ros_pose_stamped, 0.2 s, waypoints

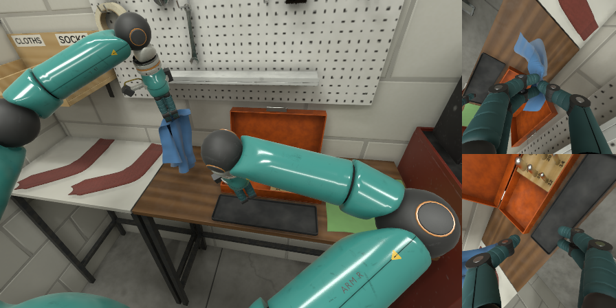R 487 -195 161, 55 -1 -84, -70 -55 -45, 60, tips 0 -39 146, 12 38 147, -12 38 147. L 612 15 286, 26 -3 -97, 83 52 21, 0, tips 0 6 142, 12 -7 144, -12 -6 145. Base. Camera 45 -280 596, 78 18 -61, 17 -98 -7
right_pose: {position: {x: 0.4867, y: -0.1953, z: 0.1606}, orientation: {x: -0.843, y: 0.456, z: -0.254, w: 0.132}}
right_gripper: {position: 0.0596}
right_thumb: {thumb_x: 0.0000, thumb_y: -0.0391, thumb_z: 0.1456}
right_index: {index_x: 0.0115, index_y: 0.0375, index_z: 0.1468}
right_middle: {middle_x: -0.0115, middle_y: 0.0377, middle_z: 0.1467}
left_pose: {position: {x: 0.6117, y: 0.0150, z: 0.2862}, orientation: {x: 0.487, y: 0.864, z: 0.051, w: 0.120}}
left_gripper: {position: 0.0000}
left_thumb: {thumb_x: 0.0000, thumb_y: 0.0061, thumb_z: 0.1425}
left_index: {index_x: 0.0115, index_y: -0.0068, index_z: 0.1445}
left_middle: {middle_x: -0.0115, middle_y: -0.0057, middle_z: 0.1448}
base: {forward: 0.0000, left: 0.0000, turn_left: 0.000}

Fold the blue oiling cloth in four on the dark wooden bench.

right_pose: {position: {x: 0.5002, y: -0.1786, z: 0.1626}, orientation: {x: -0.873, y: 0.329, z: -0.323, w: 0.158}}
right_gripper: {position: 0.0601}
right_thumb: {thumb_x: 0.0000, thumb_y: -0.0393, thumb_z: 0.1457}
right_index: {index_x: 0.0115, index_y: 0.0379, index_z: 0.1469}
right_middle: {middle_x: -0.0115, middle_y: 0.0380, middle_z: 0.1468}
left_pose: {position: {x: 0.6144, y: 0.0111, z: 0.2869}, orientation: {x: 0.396, y: 0.909, z: 0.040, w: 0.124}}
left_thumb: {thumb_x: 0.0000, thumb_y: -0.0054, thumb_z: 0.1362}
left_index: {index_x: 0.0115, index_y: 0.0044, index_z: 0.1406}
left_middle: {middle_x: -0.0115, middle_y: 0.0030, middle_z: 0.1403}
base: {forward: 0.0003, left: 0.0001, turn_left: 0.000}
